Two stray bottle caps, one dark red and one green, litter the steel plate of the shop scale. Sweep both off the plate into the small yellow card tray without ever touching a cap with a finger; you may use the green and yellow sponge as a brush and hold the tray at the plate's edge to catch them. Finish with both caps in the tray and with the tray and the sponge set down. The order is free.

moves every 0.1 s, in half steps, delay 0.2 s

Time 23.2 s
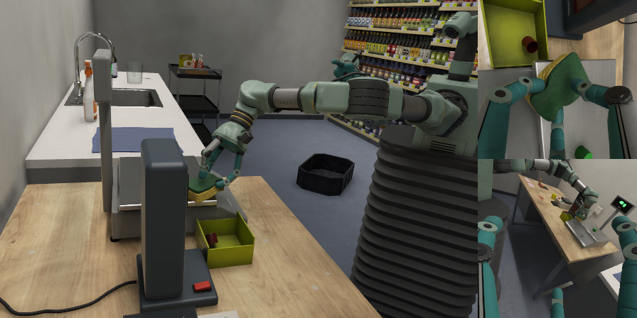C520 R609548626470519407405507532142t500418647i571541647m429541647e668593680 L493595467460579454449439440038t500527647i523487647m476486647e577537458

hold
hold
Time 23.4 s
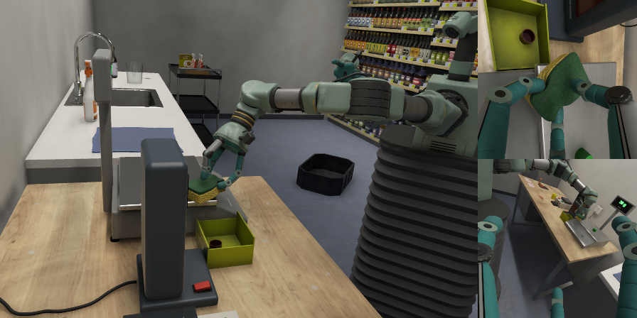C520 R609548626470519407405507532142t500418647i571541647m429541647e668593680 L493595466460579453449439440038t500527647i523487647m476486647e577537458

hold
hold
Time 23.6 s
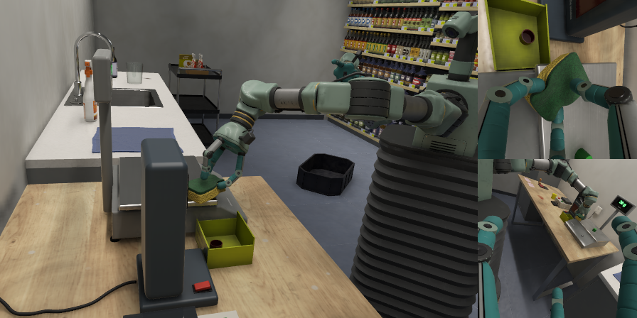C520 R609548627470519407405507532142t500418647i571541647m429541647e668593680 L493595466460579453449439440038t500527647i523487647m476486647e577537458

L504496501
hold
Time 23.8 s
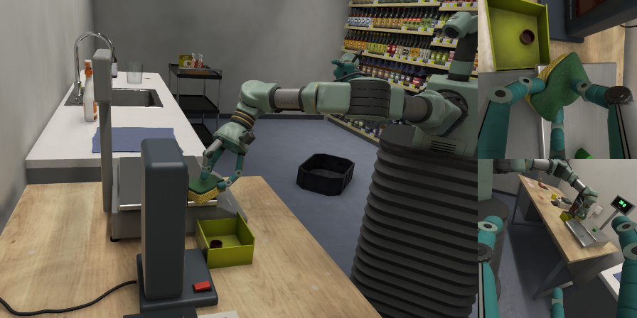C520 R609548626470519407405507532142t500418647i571541647m429541647e668593680 L493595466460579453449439440038t500527647i523487647m476486647e577537458

hold
L496476522500508500500
L487458544500518500500
L474440578499530502500
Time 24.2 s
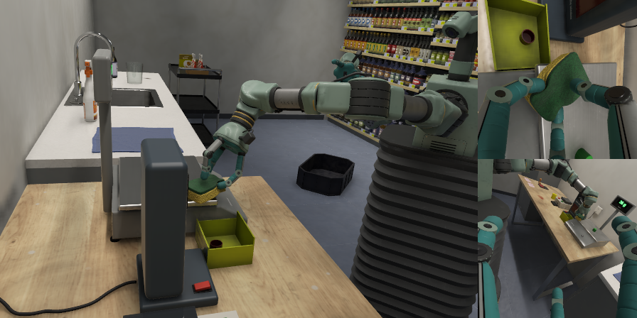C520 R609548626470519407405507532142t500418647i571541647m429541647e668593680 L493595467460579453449439440038t500527647i523487647m476486647e577537458

L464440598499536502500
L456452616500540500500
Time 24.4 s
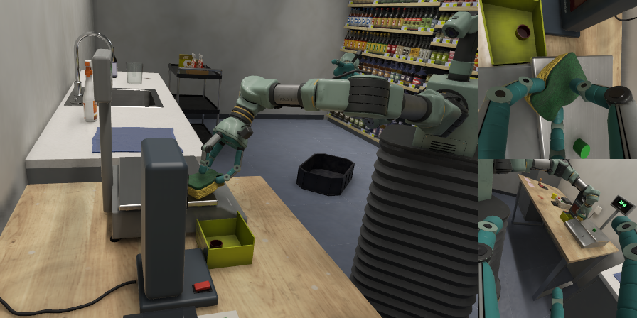C520 R609548626470519407405507532142t500418647i571541647m429541647e668593680 L490589475455579458443438446038t500527647i523487647m476486647e576535460

L452468621500542500500
L451484625500542500500
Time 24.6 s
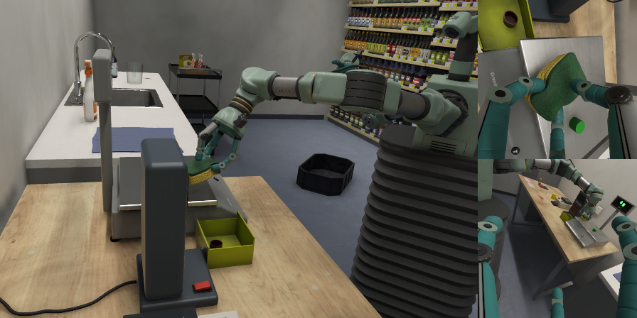C520 R609548627470519407405507532142t500418647i571541647m429541647e668593680 L486585482451579462438438451038t500527647i523487647m476486647e573532465

L451492625500540500500m510502498
L451496625500540500500m510502498
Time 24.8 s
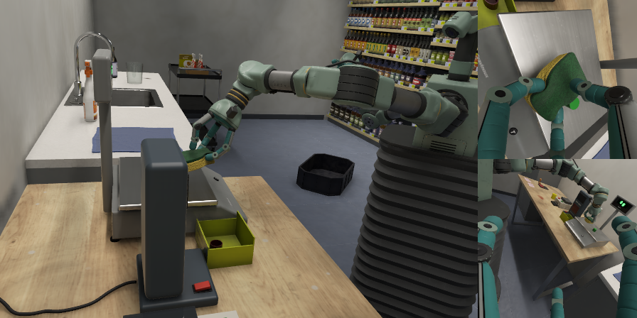C520 R609548627470519407405507532142t500418647i571541647m429541647e668593680 L482584493447579468432439459038t500527647i523487647m476486647e571532470

L452500621500538500500m510502497
L461520599501532503500
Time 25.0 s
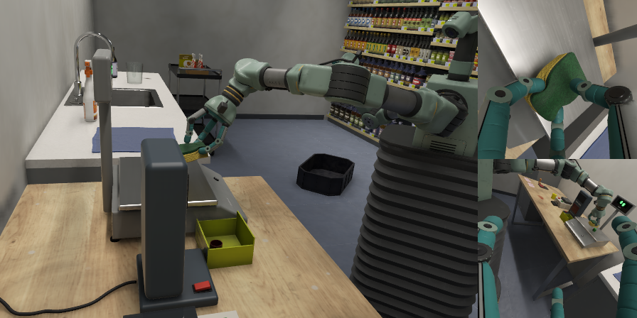C520 R608548627470519407405507532142t500418647i571541647m429541647e668593680 L477584504444579474428439468038t500527647i523487647m477486647e567532477

L476542568501522503500
L490556524
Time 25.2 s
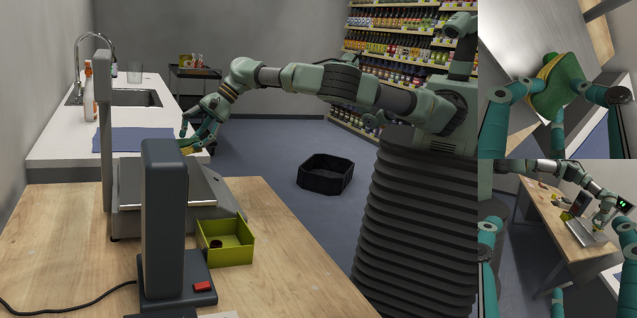C520 R609548627470519407405507532142t500418647i571541647m429541647e668593680 L473585514442579481425439476038t500527647i523487647m477487647e565533484

L502554494
L510536469
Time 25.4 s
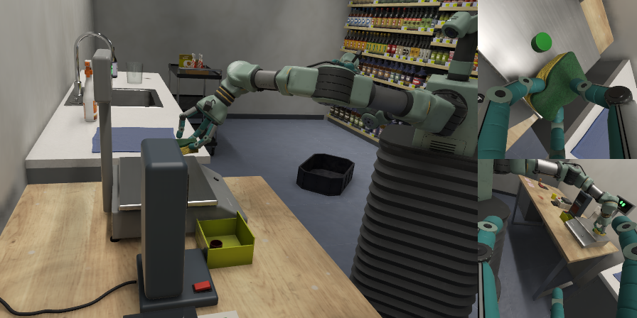C520 R609548627470519407405507532142t500418647i571541647m429541647e668593680 L471590518441579483424438479037t500527647i523487647m477487647e564536486

L511516461500494500500m509501497
L509502456500482500500m508501497
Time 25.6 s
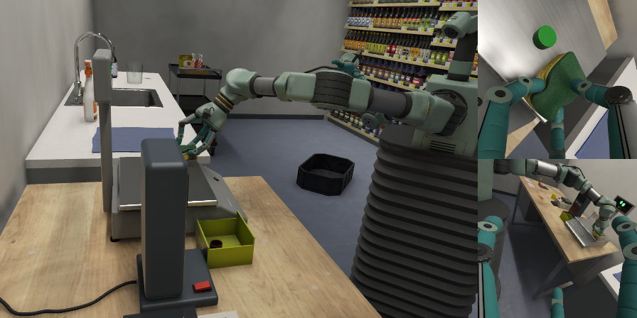C520 R609548627470519407405507532142t500418647i571541647m429541647e668593680 L472594516441579484424438479037t500527647i523487647m477487647e564538484

L507496455500470500500e496494516
L513496445500464500500
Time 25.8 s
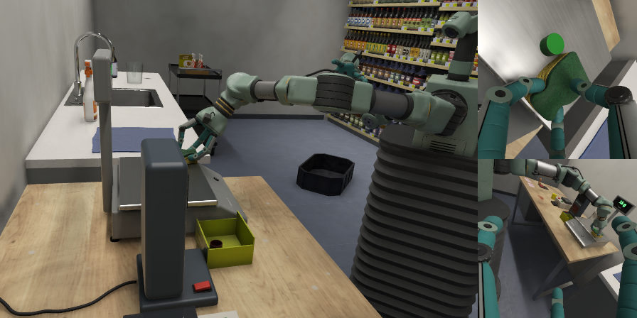C520 R609548626470519407405507532142t500418647i571541647m429541647e668593680 L472595511442579480425438475038t500527647i523487647m477487647e564539482

L522496433500466500500i491501496
L533496421500472500500
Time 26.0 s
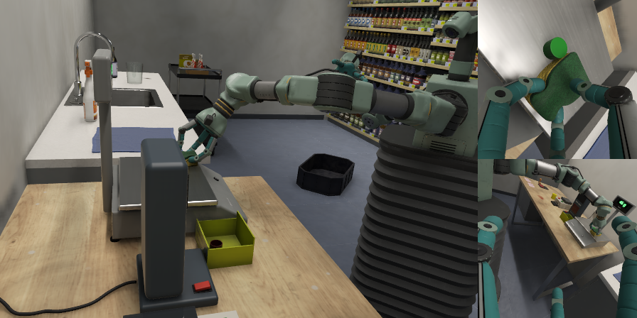C520 R609548627470519407405507532142t500418647i571541647m429541647e668593680 L473595507444579474429438467038t500527647i523487647m477487646e564538483

L539496417500478500500
L546496417500484500500
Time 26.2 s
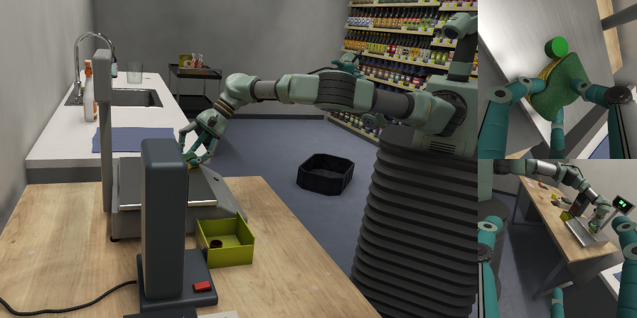C520 R608548627470519406405507532142t500418647i571541647m429541647e668593680 L476595500446579470432438461038t500527647i523487646m477487647e566537480

L549496418500486500500i492500498
L552496422500490500500
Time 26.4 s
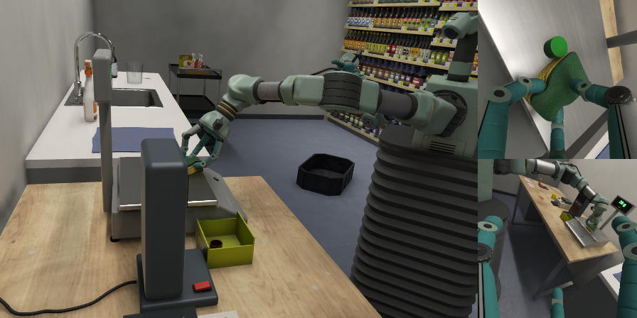C520 R609548626470519407405507532142t500418647i571541647m429541647e668593680 L479595492448579467434438458038t500527647i523487646m477487647e568537474

L552496424500490500500
L549498429
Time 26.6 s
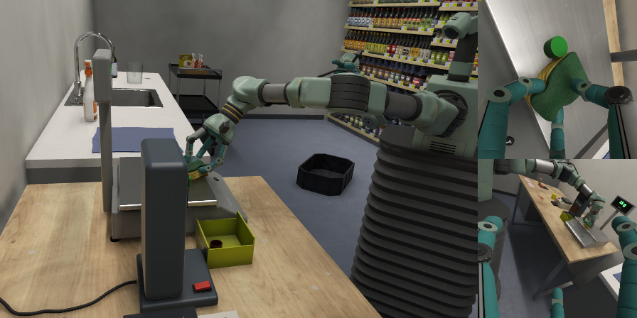C520 R609548626470519407405507532142t500418647i571541647m429541647e668593680 L484595485449579466435438456038t500527647i524486646m477487647e571537468

L546496437500494500500
L539498449i491501498
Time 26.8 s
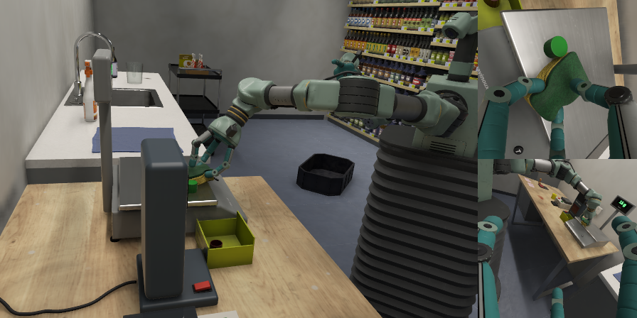C520 R609548627470519407405507532142t500418647i571541647m429541647e668593680 L488595479449579465436438454038t500527647i524486646m477487647e575538461

L534496457498496499500m508501497
L529496464
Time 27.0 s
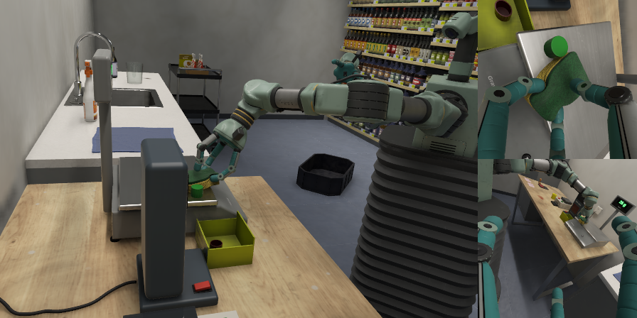C520 R609548626470519407405507532142t500418647i571541647m429541647e668593680 L491595475450579464436438454038t500527647i524486646m477487646e578539456

L528496466
L527496465500498500500
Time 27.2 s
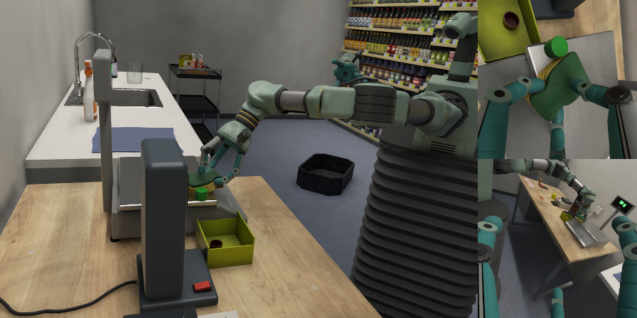C520 R609548627470519407405507532142t500418647i571541647m429541647e668593680 L493595471450579463437438453038t500527647i524486647m477487646e580539454

L525496469
L519496479i490501498
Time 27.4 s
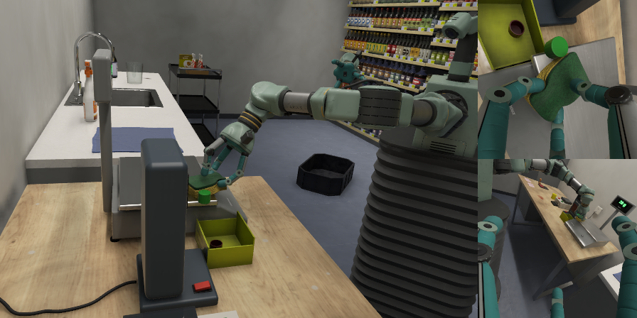C520 R608548627470519407405507532142t500418647i571541647m429541647e668593680 L495595469450579463437438453038t500527647i524486647m477487646e582540451

L512498492500498500500
L504496500
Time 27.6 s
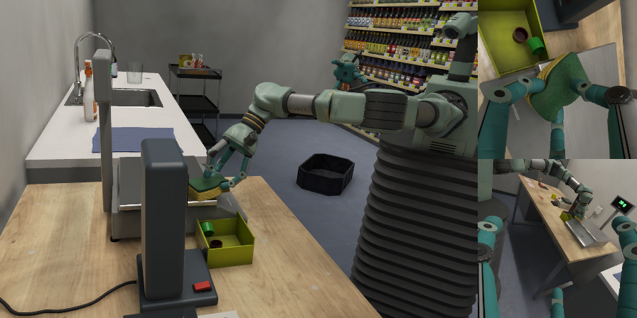C520 R609548626470519407405507532142t500418647i571541647m429541647e668593680 L496595467451579463437438453038t500527647i524486647m477487646e584541449

Lm508501498
hold
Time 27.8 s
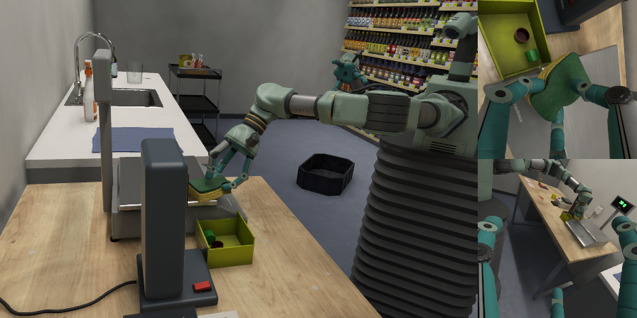C520 R609548626470519407405507532142t500418647i571541647m429541647e668593680 L497595466451579463437438453038t500527647i524486647m476487646e584541448

Li490501497
Lm509501498
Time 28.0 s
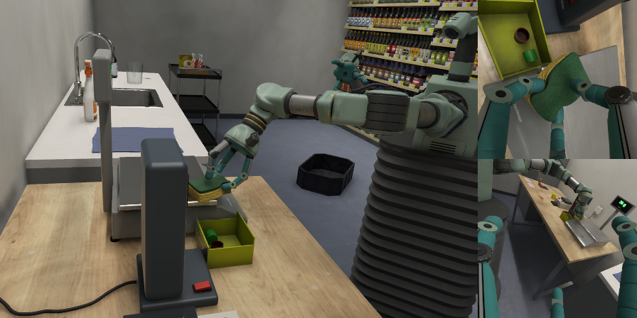C520 R608548627470519407405507532142t500418647i571541647m429541647e668593680 L497595467451579463437438453038t500527647i524486647m476486646e584541449

hold
L517492505499496502500
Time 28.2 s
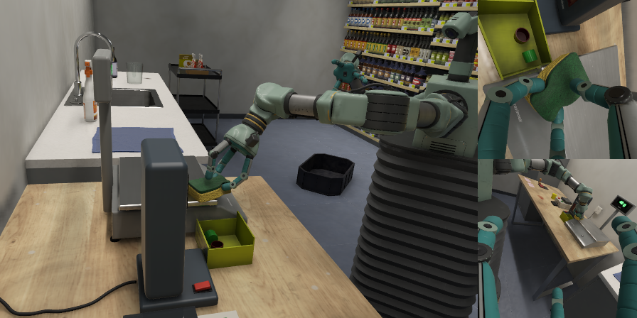C520 R609548626470519407405507532142t500418647i571541647m429541647e668593680 L497595466451579463437438453038t500527647i523486647m476486647e584541449

L542488514497490501500
L571486528497480503500e505484498
L594486546494472504500i490502496
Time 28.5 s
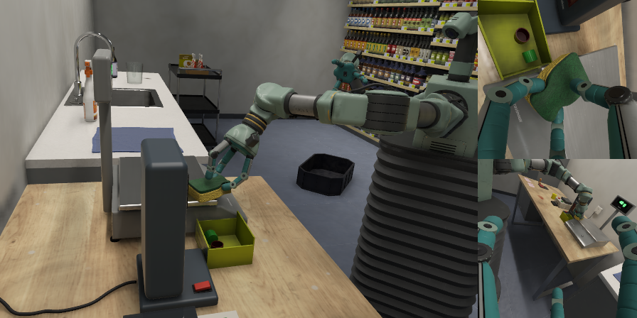C520 R609548626470519407405507532142t500418647i571541647m429541647e668593680 L498595467451578462438438452039t500527647i523486647m476486647e584541448

L597494566493466506500
L584508587491464505500i491502496m510501497
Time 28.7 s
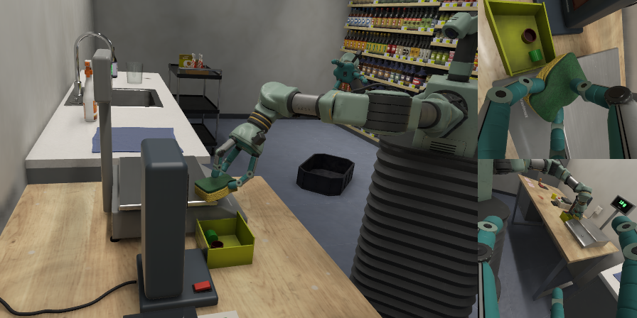C520 R608548626470519407405507532142t500418647i571541647m429541647e668593680 L504594469453578458441437449039t500527647i523486647m476486647e585539448

L564522605491464505500
L547534615491464505500i492501497m510502497
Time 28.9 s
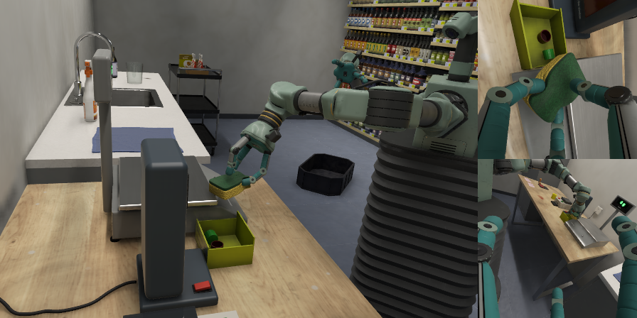C520 R609548626470519407405507532142t500418647i571541647m429541647e668593680 L512593475456576452448435445038t500527647i522487646m476486647e583537451

L539538620491466505500
L535542619493466506500m510502497
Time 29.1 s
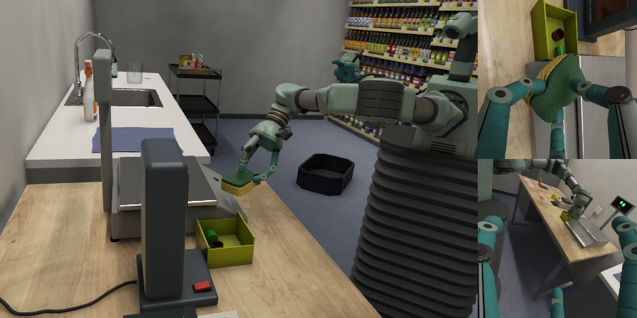C520 R609548627470519407405507532142t500418647i571541647m429541647e668593680 L518596486461573444457432441038t500527647i523487646m476486647e576534460

L532552609494470504500
L532570592497476503500i492501498
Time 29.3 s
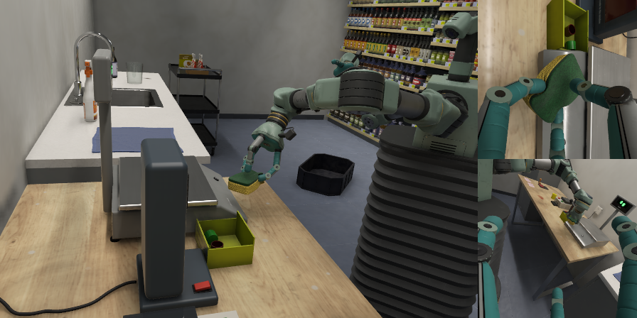C520 R608548627470519407405507532142t500418647i571541647m429541647e668593680 L521600496465571439465430438038t500527647i523487646m476486647e569534472

L526582566497486501500
L520584538i492500498m511502497
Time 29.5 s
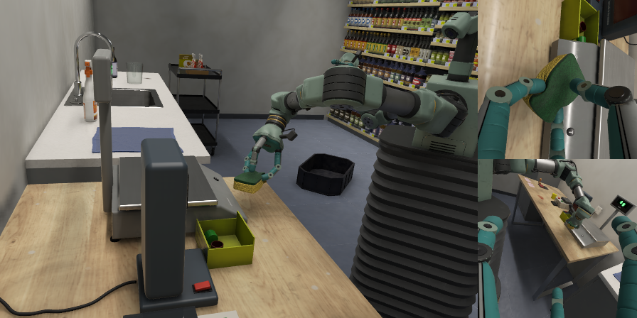C520 R608548627470519407405507532142t500418647i571541647m429541647e668593680 L523604503469570435470428437038t500527647i523487646m476486647e565536483

L510572517
L507558505502500501500
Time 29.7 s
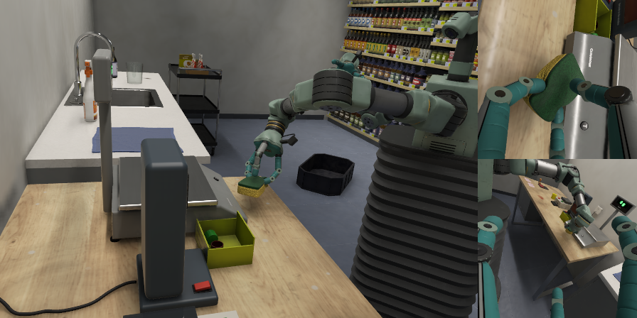C520 R609548627470519407405507532142t500418647i571541647m429541647e668593680 L525611509472569433473428437038t500527647i523487646m476486647e562541488

L504536501i492501498
L503518499
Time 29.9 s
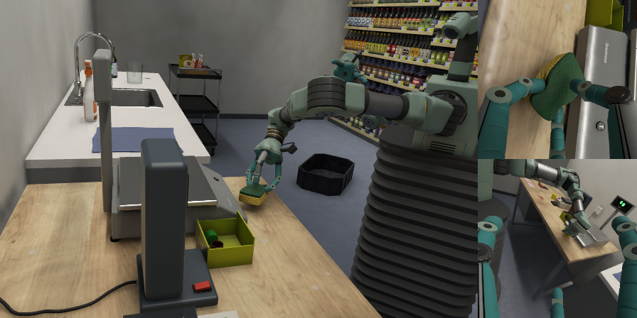C520 R609548627470519407405507532142t500418647i571541647m429541647e668593680 L526618510472569433473428437038t500527647i523486646m477486647e562545489

hold
Lm509502497
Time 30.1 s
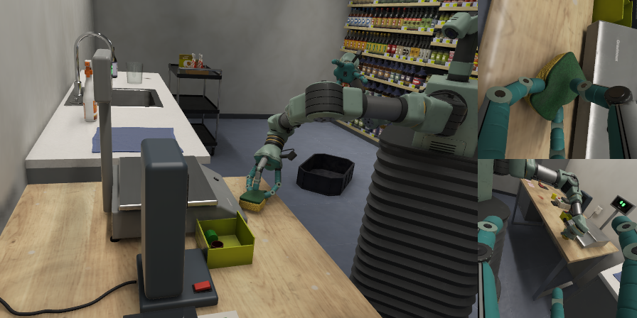C520 R609548627470519407405507532142t500418647i571541647m429541647e668593680 L526621510472569434473428436038t500527647i524487647m477487647e561547490

hold
Lm509501497
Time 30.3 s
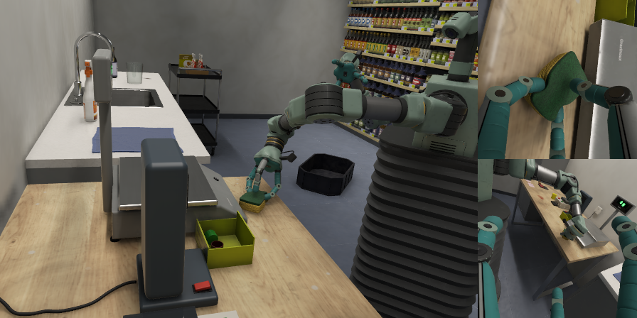C520 R609548627470519407405507532142t500418647i571541647m429541647e668593680 L526622510472569434473428436038t500527647i524487647m477487647e561547490

hold
Li491500498
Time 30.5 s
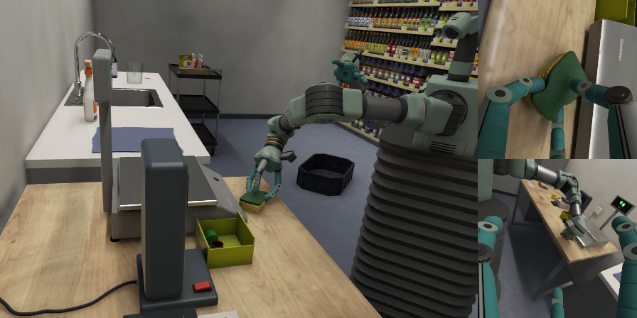C520 R609548627470519407405507532142t500418647i571541647m429541647e668593680 L526622510472569434473428436037t500527647i524487647m477488647e561547490

L501498498
Li490500497m508500497
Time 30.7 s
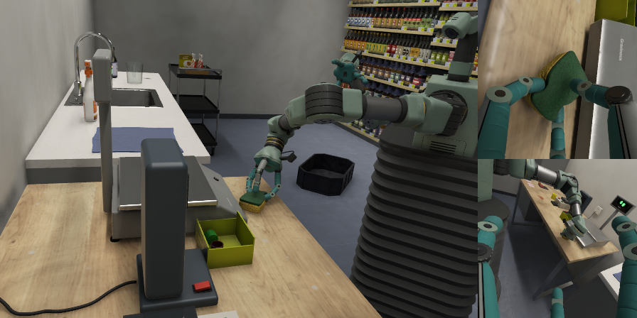C520 R609548627470519407405507532142t500418647i571541647m429541647e668593680 L526622510472569434473428436038t500527647i524487647m477488647e561547490

hold
Lm508499497
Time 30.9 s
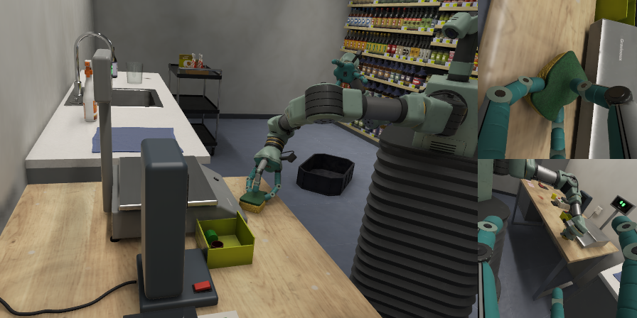C520 R609548627470519407405507532142t500418647i571541647m429541647e668593680 L526622510472569434473428436038t500527647i524487647m477488646e561547489

hold
Li490500497
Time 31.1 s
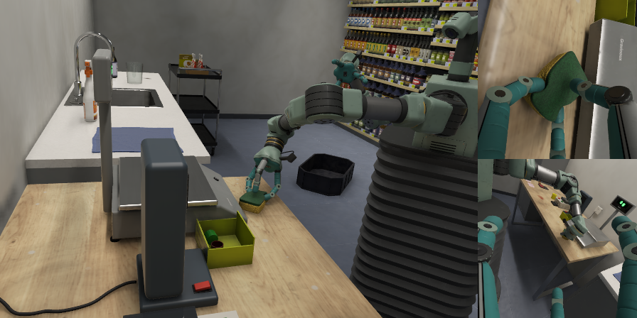C520 R609548627470519407405507532142t500418647i571541647m429541647e668593680 L526622510472569434473428436038t500527647i524487647m477487646e561547489

Lt500505500i494497498m504497498
Lt500513500i503492498m495492499
